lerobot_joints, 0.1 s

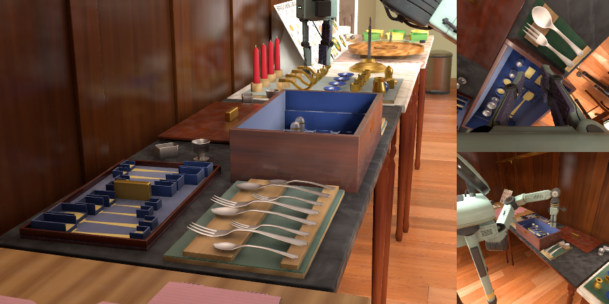R joints -55 117 74 97 61 102 2, 689 0 973, 0 0 -100, -77 -64 0, 30. Torso joints 543. Base. Camera 279 1524 1197, 37 -88 -28, -92 -38 -2
{"j1.pos": -55.1, "j2.pos": 116.5, "j3.pos": 73.6, "j4.pos": 97.0, "j5.pos": 61.1, "j6.pos": 101.6, "j7.pos": 1.8, "grip.pos": 25, "t1.pos": 543.2, "forward.pos": 0.0, "left.pos": 0.0, "turn_left.pos": 0.0}

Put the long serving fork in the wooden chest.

{"j1.pos": -53.9, "j2.pos": 116.6, "j3.pos": 72.2, "j4.pos": 99.0, "j5.pos": 60.4, "j6.pos": 101.7, "j7.pos": -18.1, "grip.pos": 25, "t1.pos": 543.4, "forward.pos": 0.0, "left.pos": 0.0, "turn_left.pos": 0.0}
